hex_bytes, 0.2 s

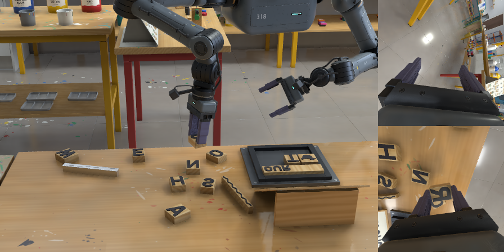R 20 679 1438, -12 99 -5, -42 0 91, 50. L 286 718 1811, -87 49 8, -33 -70 63, 94. Base. Camera 760, 0 41 91, 100 1 0

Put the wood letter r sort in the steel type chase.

73174E7D886A7EA51C977800800800800800800000800800800
